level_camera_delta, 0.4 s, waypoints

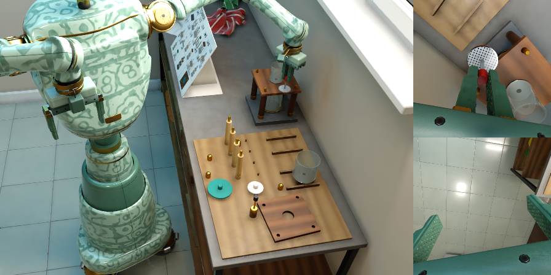R -298 774 818, 0 100 -1, 85 0 53, 110. L 342 1036 1393, 1 100 -1, -67 1 75, 13. Base. Camera 1314, 2 70 71, 100 -3 0

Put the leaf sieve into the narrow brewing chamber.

R500500500 L481445572500484501487
